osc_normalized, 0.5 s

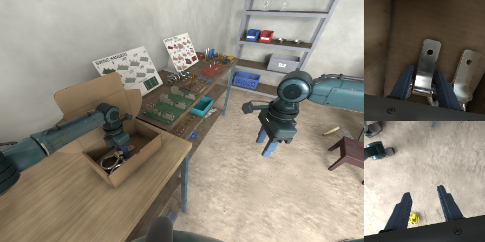R 404 -307 170, 0 1 -100, 98 -18 0, 44. L 563 195 20, -1 0 -100, -68 -73 1, 37. Base. Camera 114 -10 538, 77 -9 -63, -12 -99 0

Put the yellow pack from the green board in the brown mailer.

[0.000, 0.000, 0.000, 0.000, 0.000, 0.000, 0.20, -0.013, -0.022, 0.205, 0.000, 0.000, 0.000, 0.31, 0.000, 0.000, 0.000]
